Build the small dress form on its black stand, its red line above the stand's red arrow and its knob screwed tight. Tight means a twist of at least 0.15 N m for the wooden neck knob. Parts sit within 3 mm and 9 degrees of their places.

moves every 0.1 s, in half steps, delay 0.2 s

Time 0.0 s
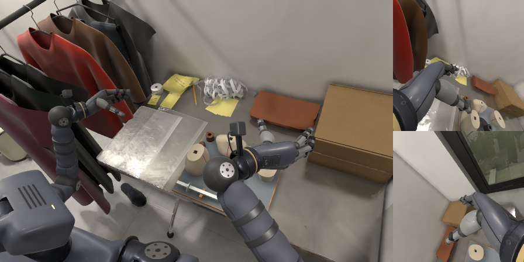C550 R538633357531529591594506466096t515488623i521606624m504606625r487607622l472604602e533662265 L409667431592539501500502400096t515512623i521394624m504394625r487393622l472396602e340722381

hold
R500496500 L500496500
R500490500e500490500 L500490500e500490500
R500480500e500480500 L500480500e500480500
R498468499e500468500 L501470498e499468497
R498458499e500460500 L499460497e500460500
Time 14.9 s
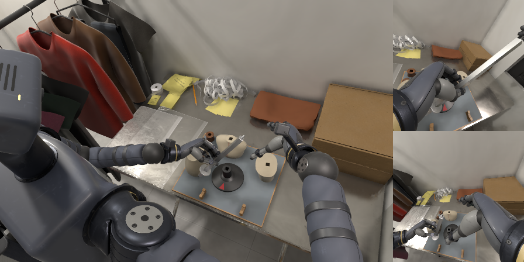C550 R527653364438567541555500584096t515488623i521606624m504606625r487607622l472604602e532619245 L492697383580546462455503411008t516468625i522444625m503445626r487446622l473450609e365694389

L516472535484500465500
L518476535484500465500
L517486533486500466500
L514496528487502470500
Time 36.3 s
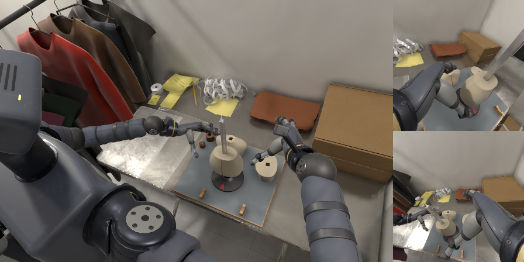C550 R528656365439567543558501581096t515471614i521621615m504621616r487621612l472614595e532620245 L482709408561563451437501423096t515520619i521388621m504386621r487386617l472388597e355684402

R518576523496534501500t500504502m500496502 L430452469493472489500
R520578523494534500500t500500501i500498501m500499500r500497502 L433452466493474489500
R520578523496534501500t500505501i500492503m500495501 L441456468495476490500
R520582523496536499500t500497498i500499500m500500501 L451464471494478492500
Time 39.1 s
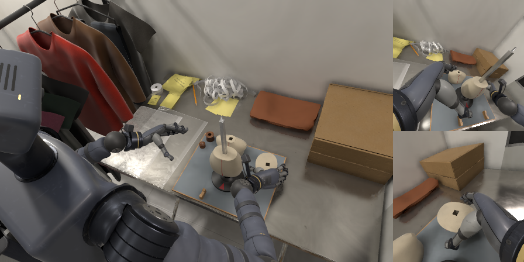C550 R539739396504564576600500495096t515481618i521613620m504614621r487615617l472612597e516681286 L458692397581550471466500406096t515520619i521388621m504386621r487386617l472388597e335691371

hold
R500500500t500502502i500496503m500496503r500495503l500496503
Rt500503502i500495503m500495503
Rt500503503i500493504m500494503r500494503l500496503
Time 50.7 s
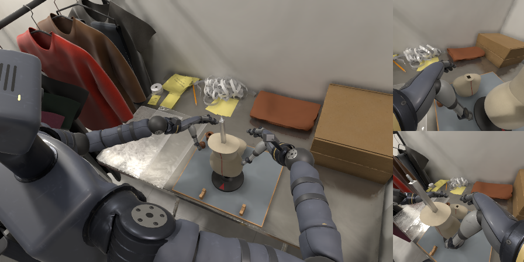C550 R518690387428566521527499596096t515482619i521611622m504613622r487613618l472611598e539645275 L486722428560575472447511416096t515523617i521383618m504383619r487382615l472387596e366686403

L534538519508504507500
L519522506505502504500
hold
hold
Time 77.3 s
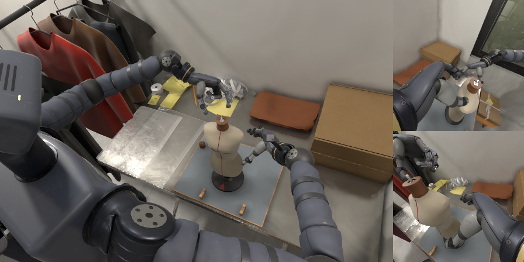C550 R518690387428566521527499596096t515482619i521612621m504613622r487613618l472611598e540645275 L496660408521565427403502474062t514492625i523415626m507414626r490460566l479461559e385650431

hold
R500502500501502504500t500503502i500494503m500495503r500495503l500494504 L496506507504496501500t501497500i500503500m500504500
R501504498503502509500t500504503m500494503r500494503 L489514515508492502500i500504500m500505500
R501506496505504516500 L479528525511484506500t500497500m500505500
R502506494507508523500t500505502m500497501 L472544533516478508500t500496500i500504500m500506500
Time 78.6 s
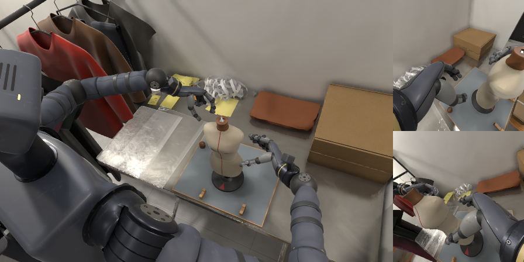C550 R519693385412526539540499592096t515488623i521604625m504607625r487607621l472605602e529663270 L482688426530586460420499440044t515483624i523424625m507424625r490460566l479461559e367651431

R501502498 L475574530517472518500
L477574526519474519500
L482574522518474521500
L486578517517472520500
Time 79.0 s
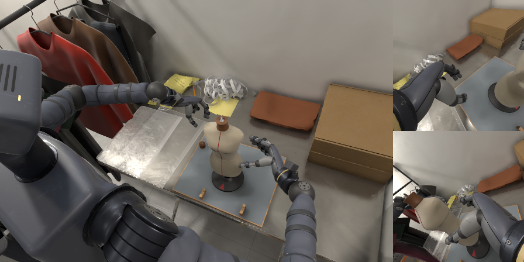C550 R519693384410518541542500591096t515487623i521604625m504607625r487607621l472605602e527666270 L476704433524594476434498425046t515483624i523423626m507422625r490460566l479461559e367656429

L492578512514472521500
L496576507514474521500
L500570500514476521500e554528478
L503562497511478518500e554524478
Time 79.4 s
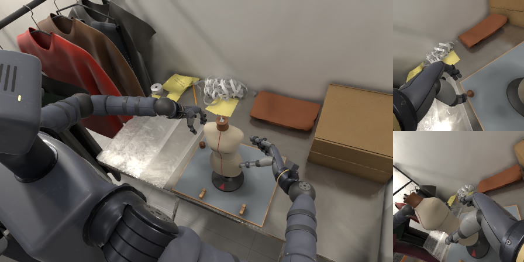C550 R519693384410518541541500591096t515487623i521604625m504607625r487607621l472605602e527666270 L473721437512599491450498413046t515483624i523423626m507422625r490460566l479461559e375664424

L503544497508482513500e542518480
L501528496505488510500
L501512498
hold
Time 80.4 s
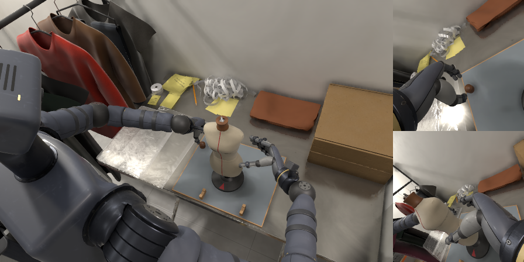C550 R519693384410518541541500591096t515487623i521604625m504607625r487607621l472605602e527666270 L473733437500600500465500406046t515483624i523423626m507422625r490460566l479461559e385668420

R461506517e480528504 L500538500
R449508521e472536508 L500546500
R443510526 L500546500
R443510526 L500538500503500499500
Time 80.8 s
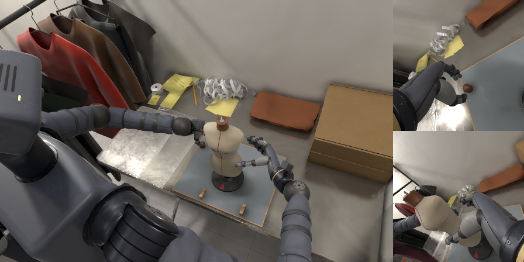C550 R513694387411517542542500591096t515487623i521604625m504607625r487607621l472605602e523671271 L473739437500600500465499406046t515483624i523423626m507422625r490460566l479461559e386671418

R453508522 L498526499
R463506517 L500516500
R476504509
R486502504
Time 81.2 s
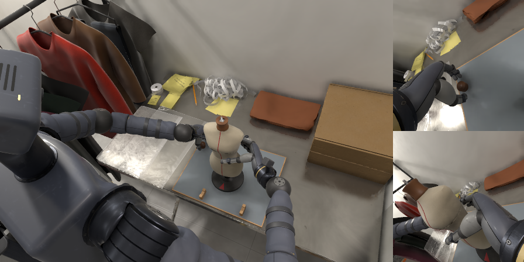C550 R501696392411517542542500591096t515487623i521604625m504607625r487607621l472605602e520675273 L473747437500600501465501406046t515483624i523423626m507422625r490460566l479461559e387673415

R495500503
hold
R500500500
hold
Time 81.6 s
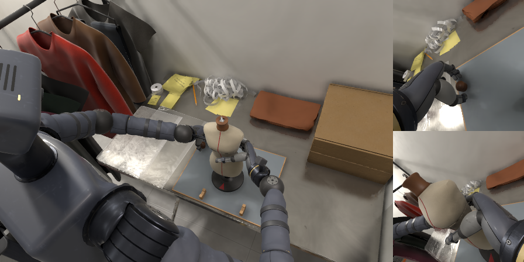C550 R500697393411517542542500591096t515487623i521604625m504607625r487607621l472605602e520676274 L473747437500600501465501406046t515483624i523423626m507422625r490460566l479461559e387673415

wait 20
Rt500505502i500498501m500498500r500499500 Lt500498500i500503500m500502500
Rt500511502i500495501m500495500r500495500l500498501 Lt500495500i500506500m500505500
Rr500495500 Lm500505500
Rt500506500i500495500m500495500r500495500 Lt500495500i500506500m500505500
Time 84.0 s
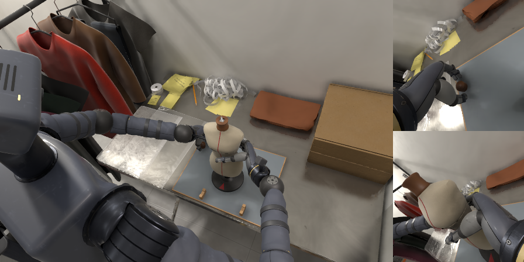C550 R500697393411517542542500591096t515492624i521602625m504605625r487605621l472604602e520676274 L473747437500600501465501406042t515482624i523426626m507424625r490460566l479461559e387673415

Rt500503500i500496500m500495500r500495500 Lt500496500i500506500m500505500
Rt500503500i500496500m500495500r500495500 Lt500496500i500506500m500505500
Rt500505500i501496500m500495500r500495500l500504498 Lt500496500i500506500m500505500
Ri501496500m500495500r500495500 Lt500496500i500506500m500506500
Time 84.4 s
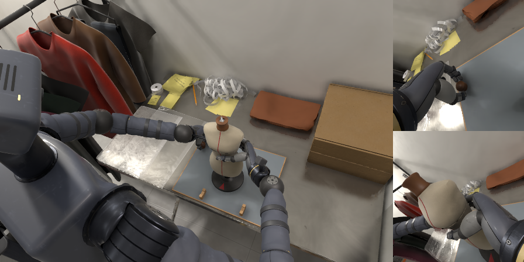C550 R500697393411517542542500591083t515499625i520596626m504598625r487599621l472603603e520676274 L473747437500600501465501406030t515477624i523433626m507431626r490460566l479461559e387673415

Rt500504500i500496500m500495500r500494500 Lt500496500i500507500m500506500
Rt500504500i500496500m500495500r500494500 Lt500501500i500501499m500506500
Rt500499500i500496500m500495500r500494500 Lt500497499i500504499m500501499
Rt500499500i500501500m500495500r500494500 Lt501489497i499506498m500503498r500500499l500500499
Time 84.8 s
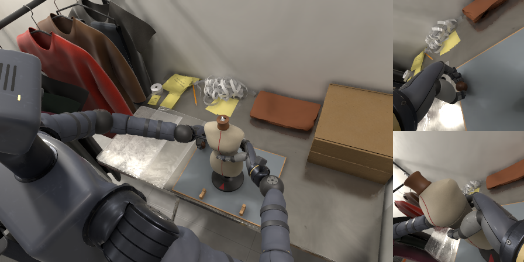C550 R500697393411517542542500591074t515503624i521592626m504592625r487592621l472607601e520676274 L473747437500600501465501406024t515476625i524438626m507436626r490460566l479461559e387673415

Rm500495500r500495500 Lt502481495i499509497m499505497r500500497l500500497
Rm499495500r500495500 Lt502479495i498510497m499508497
Rt500507501i500497500m499500500r500498500l500498501 Lr500500497
Rt501515500i500492500m500499499 Li498510497r500500497l501499498
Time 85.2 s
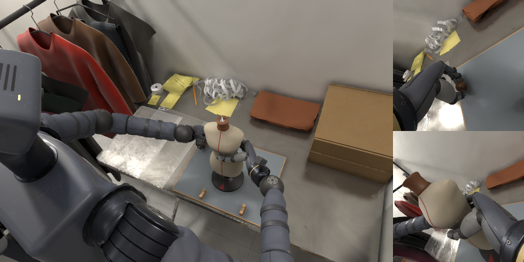C550 R500697393411517542542500591074t515501624i521592626m504588625r487586621l472607601e520676274 L473747437500600501465501406021t515474624i524438626m506437625r490460564l479461557e387673415

Rt501523499i500489500m500497499r500498500 Lt502482495l501499498
Rt501520499m500495499l500501499 L500494500r500500497l501499498
Ri500489500m500492500 L500486500r500499497l500500498
L499470502
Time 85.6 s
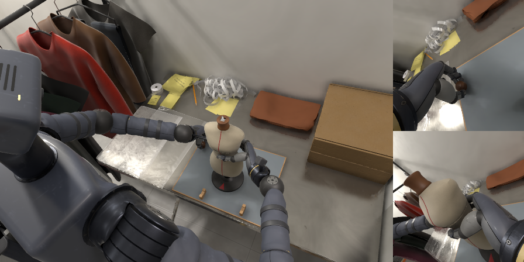C550 R500697393411517542542500591070t515505624i521590625m504589625r487587621l472605602e520676274 L473747437500600501465501406021t515473624i524438626m506437625r490460561l479460554e387673415

L498456506498500499500r500499497l500500498
L499436515497500497500e485472527
L498422525496500494500e481464534
L503408522494500492500r500499499l500499499e481462532
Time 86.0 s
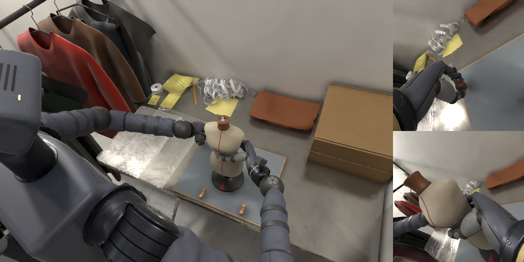C550 R500697393411517542542499591070t515504624i521590625m504588625r487587621l472606601e520676274 L473738438501600500465500406021t515473624i524438626m506437625r490459557l479460552e384670419

L508400515494500492500e485464527
L514394502494500492500e494464523
L516394489494498494500t501482495r499499499e502468520
L519396475496498494500e511468516
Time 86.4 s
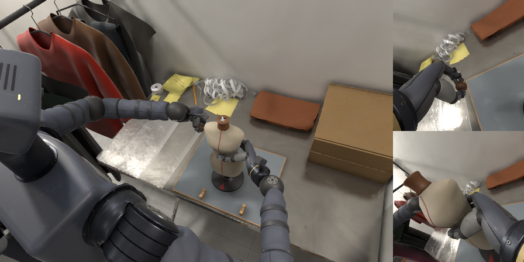C550 R500697393411517542542499591070t515504624i521590625m504588625r487587621l472606601e520676274 L475717442507600496465499406021t515473624i524438626m506437625r490458557l478459551e381662425

L521398469496500492500e517470514
L523398463496500492500e523470512
L524400459496500494500e530470510
L525402456497500495500e537470508
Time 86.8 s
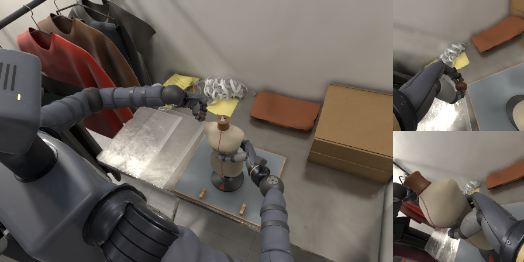C550 R500697393411517542542499591070t515504624i521590625m504588625r487587621l472606601e520676274 L479695435513599493465498406021t515473624i524438626m506436625r490458556l478458551e384656428

L524406453497500495500e541470505
L525408449497502495500e546468502
L526408445497502495500e551466498
L528412442497500495500e557466493
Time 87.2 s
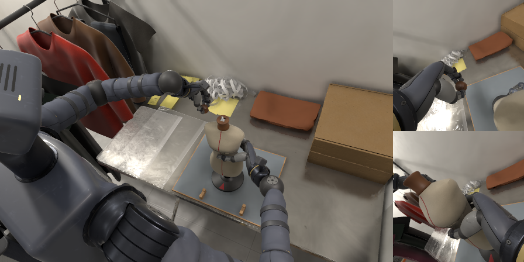C550 R500697393411517542542499591070t515504624i521590625m504588625r487587621l472606601e520676274 L485674425517598491465497406021t515473624i524438626m506436625r490458556l478458551e393649429

L529414436497500495500e560464490
L531420432499502496500e559446492
L533424426499500496500e556420495
L531440426e556408491
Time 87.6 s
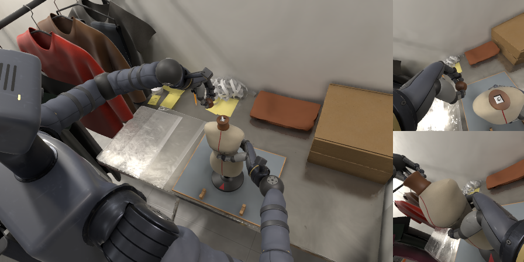C550 R500697393411517542542499591070t515504624i521590625m504588625r487587621l472606601e520676274 L491656412520597490464498407021t515473624i524438626m506436625r490458556l478458551e405640427

L531458426e549416486
L524478440e539440483
L515492461e523464489
L506500481e513484492
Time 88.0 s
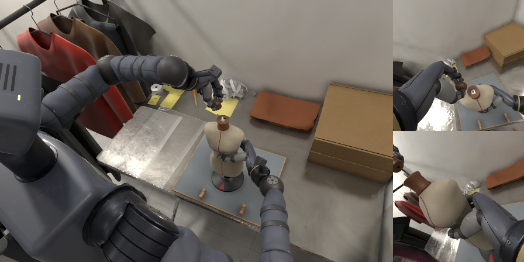C550 R500697393411517542542499591070t515504624i521590625m504588625r487587621l472606601e520676274 L497646397522597490465498406021t515473624i524438626m506436625r490458556l478458551e416623425

L502500494
hold
hold
L504514499e494494504
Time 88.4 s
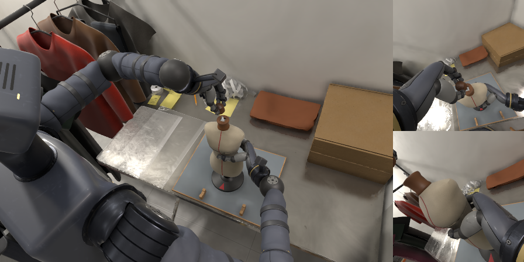C550 R500697393411517542542500591070t515504624i521589625m504588625r487587621l472606601e520676274 L498646394522597489465498406021t515473624i524438626m506436625r490458556l478458551e417621424

L508526501e494484506
L508526502e494486504
L502516501e494492504
L500508500t503482495i498512496r500499500e497494501
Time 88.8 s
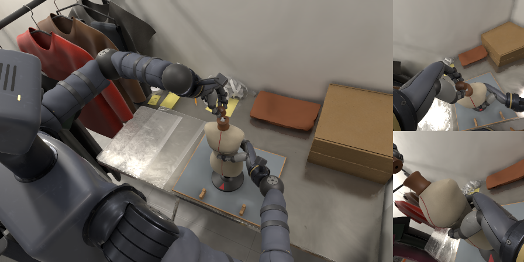C550 R500697393411517542542499591070t515504624i521589625m504588625r487587621l472606601e520676274 L499651394522597489465498406021t515473624i524438626m506436625r490458556l478458551e417619424

hold
hold
hold
L497502501
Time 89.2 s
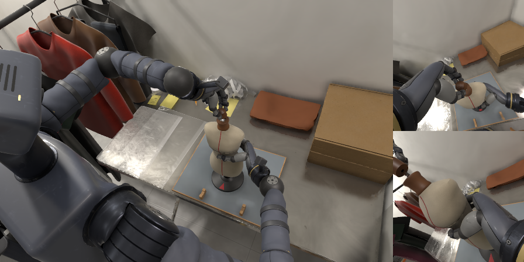C550 R500697393411517542542499591070t515504624i521589625m504588625r487587621l472606601e520676274 L499652394522597489465498406021t515473624i524438626m506437625r490457556l478458551e417618424

L497506503
L497508501
L500506500
L503504497
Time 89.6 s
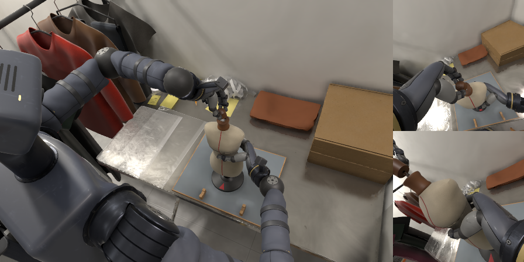C550 R500697393411517542542499591070t515504624i521590625m504588625r487587621l472606601e520676274 L499653395522597489465498406021t515473624i524438626m506437625r490457556l478458551e416619425

L506504496
L508500494504500512500e522472484
Rt500519499i499490500m501493499 L508500494511500523500e537446472
L508500496516500528500e538436466
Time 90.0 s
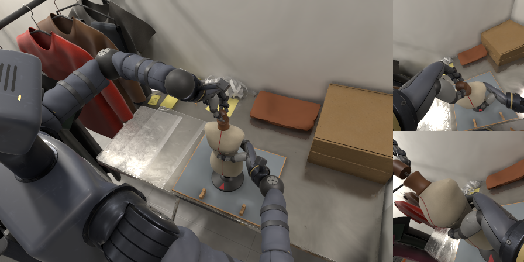C550 R500697393411517542542500591070t515504624i521590625m504588625r487587621l472606601e520676274 L500654394518598490465497406021t515473624i524438626m506437625r490457556l478458551e418617423

L505500497514500528500e537444464
L501500498509500518500
hold
hold
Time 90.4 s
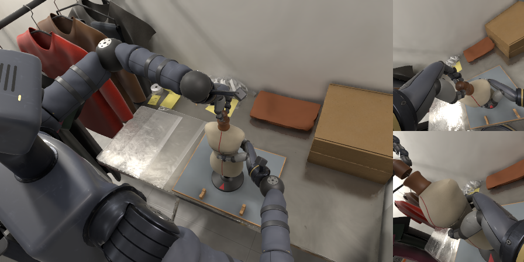C550 R500697393411517542542499591070t515504624i521589625m505588625r487587621l472606601e520676274 L501654394501600500465500406021t515473624i524438626m506437625r490457556l478458551e425607417

L499498502
hold
hold
L500504500
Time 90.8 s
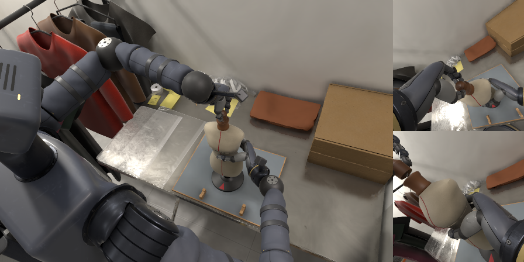C550 R500697393411517542542500591070t515504624i521589625m505588625r487587621l472606601e520676274 L500654394500600500465500406021t515473624i524438626m506437625r490457556l478458551e425607417

L498508499
L497510501
L500510500t501482494
L500506500500506500500
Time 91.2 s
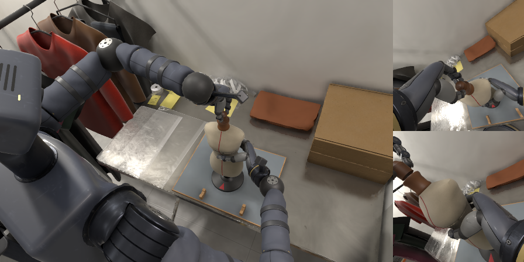C550 R500697393411517542542500591070t515504624i521589625m505588625r487587621l472606601e520676274 L500655394500600500465500406020t515473624i524438626m506437625r490457556l478458551e425607417

L501504498500514500500
L500504500500546500500e466498527
L497504501499584502500
L496504501499608502500
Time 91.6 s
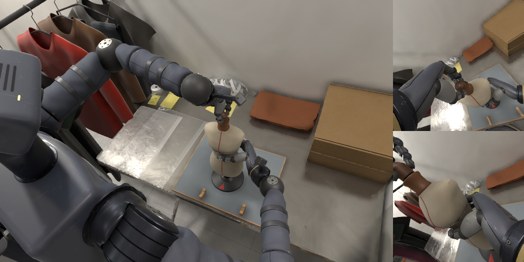C550 R500697392411517542542499591070t515504624i521589625m505588625r487587621l472606601e520676274 L501656394501600500451501413019t515473624i524439625m506437625r490457556l478458551e422607419

L496502501498614499500e423520548
L497502501498608499500
L500502500500600500500e450514526
L501502498500594500500
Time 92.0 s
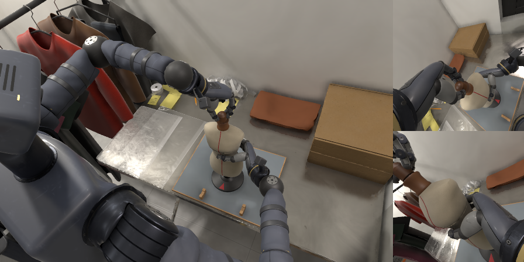C550 R499697393411517542542500591070t515504624i521589625m505588625r487587621l472606601e520676274 L500656394499600500404499472020t515473624i524439625m506437625r490457556l478458551e407611429

L500502500498592499500
L499502502498592499500
L499502504498594499500e524540491
Re497498501 L497502501498598499500e540526481
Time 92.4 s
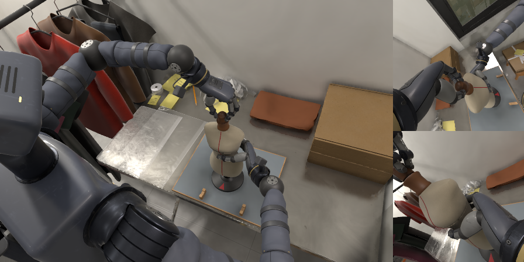C550 R500697393411517542542500591070t515504624i521589625m505588625r487587621l472606601e520676274 L500656394499600500408499538020t516473624i524439625m506437625r490457556l478458551e404617431

L500502500500602500500
L500502500500608500500
L501502498498592499500t500482495i498510497m501507498
L501502498498552499500
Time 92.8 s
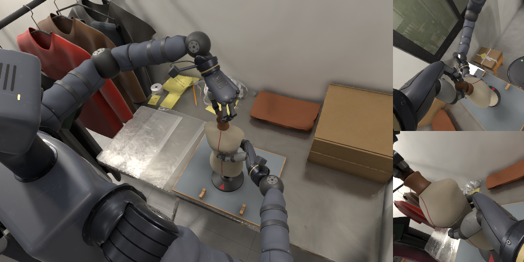C550 R500697393411517542542500591070t515504624i521590625m505588625r487587621l472606601e520676274 L500656394500600500457500590020t516473624i524439625m506437625r490457556l478458551e416621425

hold
hold
Rt501519500 L497502503
Lt500486496i499508497m499506497
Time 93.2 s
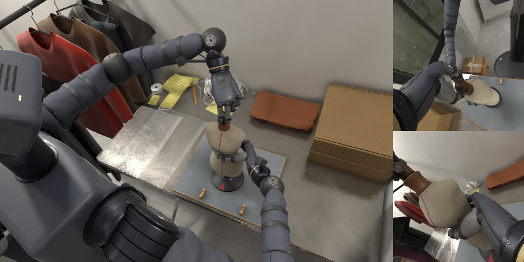C550 R500697393411517542542500591070t515504624i521590625m505588625r487587621l472606601e520676274 L500656394500600499479501598020t515473624i524439626m507437625r490457556l478458551e422622421

L502500501502496501500t500494499i499503499m500502499
L502500501502492501500t500501500i500499500m500499500e496490505
L499498502500484500500t500502500i500498500m500498500
L499496502500472500500t500503500i500497500m500497500
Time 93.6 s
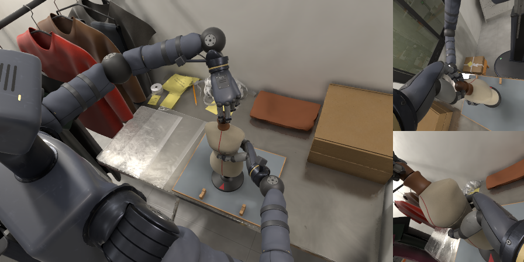C550 R500697393411517542542500591070t515504624i521590625m505588625r487587621l472606601e520676274 L500656394500600500476500597022t514474624i524439626m507436625r490457556l478458551e421621421

L499496502500442500500t500504500i500496500m500496500
L499498502502410501500t501506500i500490500m500493500r500500503l500501503
L497498501501400498500t501503500i499490499m500495500r500500504e426474541
L499498497499404497500t501500500i499493499r500501504l501502506
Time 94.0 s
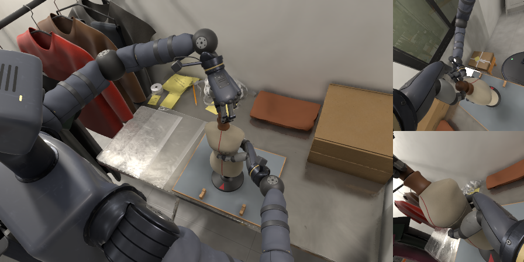C550 R500697393411517542542500591070t515504625i521590625m505588625r487587621l472606601e520676274 L500656394499600501439499579031t514478624i524433626m507431625r490457557l478459552e412620427

L499498497498408499500i500499500r500503504
L501500496498412499500r500503504l500500503
L501500498500414500500m499500500r500502503l500500502
L500500500500412500500i500501500r500500502l500500502e514466490
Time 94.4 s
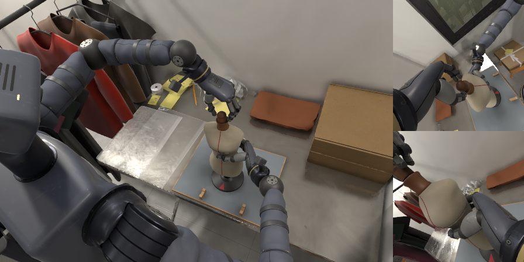C550 R500697393411517542542500591070t515504625i521590625m505588625r487587621l472606601e520676274 L500655394500600500403500524036t515478624i524427625m507428625r490460562l479461557e403611431

L500498500500410500500i500501500r500500502
L501500498498404499500r500500502
L503500499500396500500e564468460
L503500499500390500500
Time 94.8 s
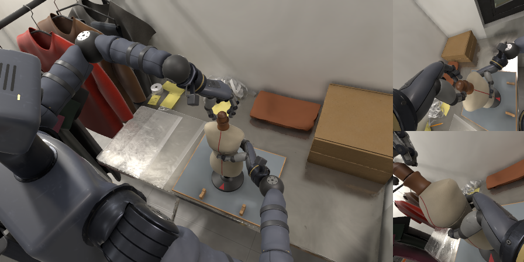C550 R500697393411517542542500591070t515504625i521590625m505588625r487587621l472606601e520676274 L500655394500600499409500460035t515478624i524428625m506428625r490460565l478461559e408605428

L503498499500388500500
L500500500501412503500e566492448
L498500499501456503500
hold
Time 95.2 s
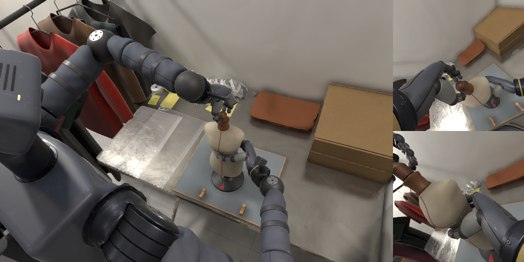C550 R500697393411517542542499591070t515504625i521590625m505588625r487587621l472606601e520676274 L500655394501600500460500408035t515478624i524428625m506428625r490460566l478461559e423601417

hold
hold
hold
hold
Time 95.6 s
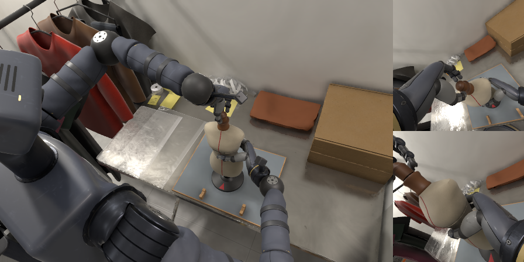C550 R500697393411517542542500591070t515504625i521590625m505588625r487587621l472606601e520676274 L500655394500600500465500406035t515478624i524428625m506428625r490460566l478461559e424601416

hold
hold
Li500502500m500502500
Lt500496500i500505500m500505500
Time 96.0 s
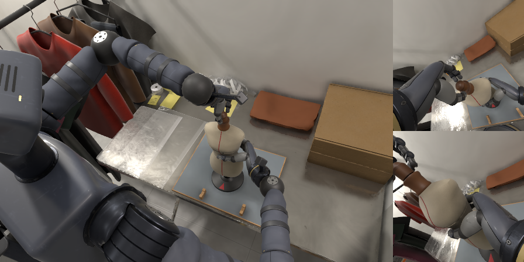C550 R500697393411517542542499591070t515504625i521590625m505588625r487587621l472606601e520676274 L500655394500600500465500406035t515478624i524428625m506428625r490460566l478461559e424601416

Li500505500
Li500506500m500505500
Lt500497501i500506500m500505500
Li500506500m500505500
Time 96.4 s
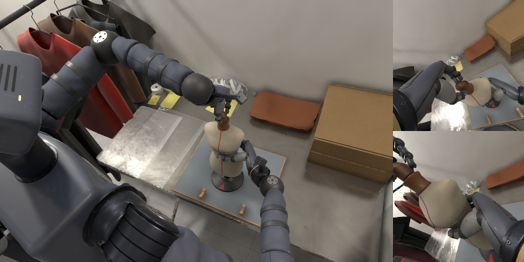C550 R500697393411517542542500591070t515504625i521590625m505588625r487587621l472606601e520676274 L500655394500600500465500406026t516475624i524434626m506433625r490460566l478461559e424601416

Lt499500500i500502500m500501500
Lt500488497i499505498m500505498r500499499l501500499
Lt502477492i498510496m500509495r500500497l501500497
Lt503471490i498513495m500513494
Lt503473490r500500497
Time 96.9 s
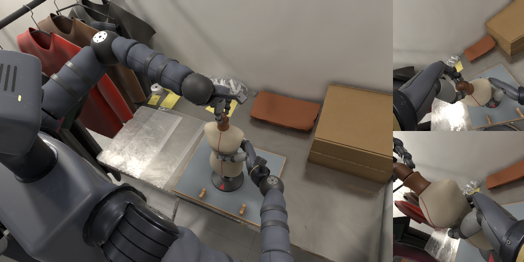C550 R500697393411517542542499591070t515504625i521589625m505588625r487587621l472606601e520676274 L500655394500600500465500406022t515474624i524437625m506436625r490460565l479461559e424601416

L498498499500504500500t502473490i498514495m499514494r500500497l501500498
L498500499500514500500l501499498
L500500500498544499500r500500497l500499498
L500500500498584499500m500513495r500499497l500500498e438504547
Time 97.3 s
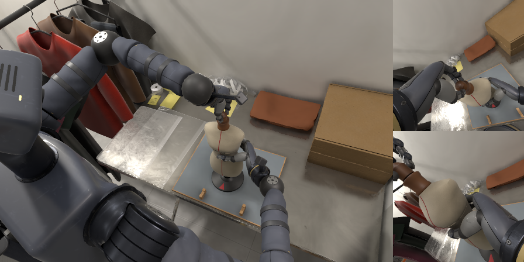C550 R500697393411517542542500591070t515504625i521589625m505588625r487587621l472606601e520676274 L500656394500600500462500407019t516471624i525438625m506436625r490460561l479460556e423601417

L497500501500606500500
L495500503500614500500i497514495r500499498l500499498
L497500501498608499500e434522540
L500500500498596499500
